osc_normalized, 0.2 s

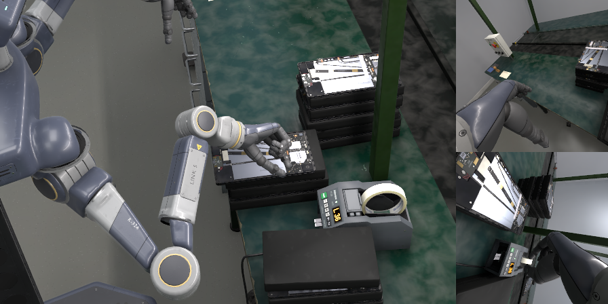R 523 -285 208, 41 -60 -68, 78 62 -8, 5, tips 15 32 124, 15 61 125, 6 43 74, -10 40 66, -22 40 60. L 469 140 335, 11 -20 -97, -78 -63 4, 96, tips 15 12 123, 21 -106 124, 4 -106 125, -13 -107 122, -28 -104 102. Camera 18 -1316 1386, 25 67 -70, 91 -41 -7

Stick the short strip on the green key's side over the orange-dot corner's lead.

[0.019, -0.013, -0.039, -0.207, 0.053, 0.167, 0.88, 0.000, 0.000, 0.000, 0.000, 0.000, 0.000, 0.000, 0.000, 0.000, 0.000, 0.000, 0.000, 0.000, 0.000, 0.000, 0.000, 0.000, 0.000, 0.000, 0.000, 0.000, -1.00, 0.000, 0.000, 0.000, 0.000, 0.000, 0.000, 0.000, 0.000, 0.000, 0.000, 0.000, 0.000, 0.000, 0.000, 0.000]
